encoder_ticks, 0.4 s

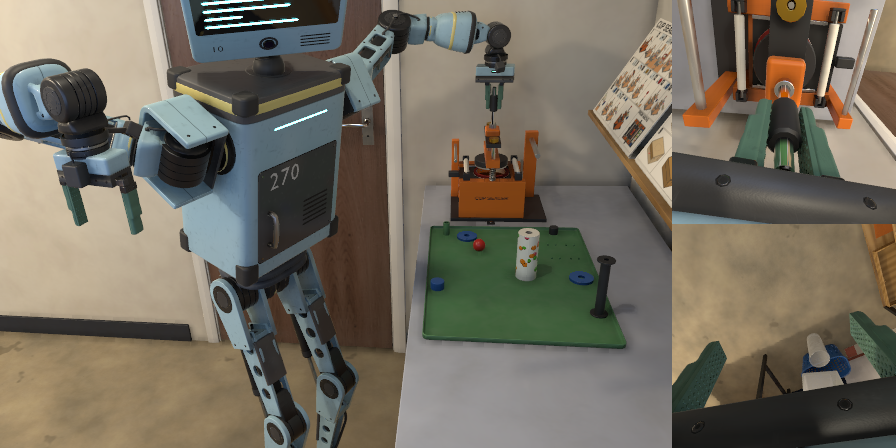R joints 71 137 -40 128 -55 98 -102, 126 -498 1234, 0 1 -100, 97 26 1, 110. L joints 38 116 -49 71 118 -81 73, 193 774 1132, -1 1 -100, -93 -36 0, 23. Torso joints 508. Base. Camera 1004 -939 1627, -59 68 -43, 77 63 -7
2853,3611,1596,3510,1427,3158,890,110,2475,3372,1490,2851,3387,1123,2873,23,508,0,0,2048

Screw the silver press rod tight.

2857,3614,1597,3509,1429,3159,888,110,2548,3348,1485,2847,3335,1082,2266,12,506,0,0,2048
